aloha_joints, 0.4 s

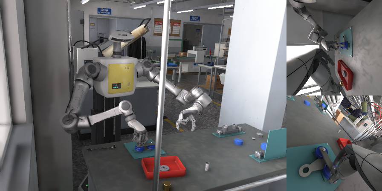R joints 29 37 -49 126 20 -84 48, 549 -116 51, 0 -2 -100, 94 34 -1, 5, tips 17 36 123, 18 66 124, 7 49 67, -11 46 61. L joints 43 38 -25 93 99 -71 -109, 698 103 153, 56 -53 -64, 66 75 -4, 43, tips 12 -10 134, 16 -91 135, 7 -47 80, -11 -43 71. Torso joints 774. Camera 1575 -855 678, -78 57 -25, 58 81 4
[0.755, 0.656, -0.431, 1.621, 1.732, -1.245, -1.900, 0.42, 0.012, -0.010, 0.134, 0.016, -0.091, 0.135, 0.007, -0.047, 0.080, -0.011, -0.043, 0.071, 0.501, 0.653, -0.856, 2.202, 0.353, -1.470, 0.841, 0.05, 0.017, 0.036, 0.123, 0.018, 0.066, 0.124, 0.007, 0.049, 0.067, -0.011, 0.046, 0.061, 0.774]

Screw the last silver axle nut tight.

[0.756, 0.656, -0.430, 1.620, 1.732, -1.245, -1.899, 0.42, 0.012, -0.009, 0.133, 0.016, -0.092, 0.135, 0.007, -0.047, 0.080, -0.011, -0.043, 0.071, 0.729, 0.890, -0.913, 2.066, 1.241, -1.046, -0.202, 0.05, 0.017, 0.035, 0.122, 0.018, 0.067, 0.124, 0.007, 0.047, 0.078, -0.011, 0.044, 0.070, 0.773]
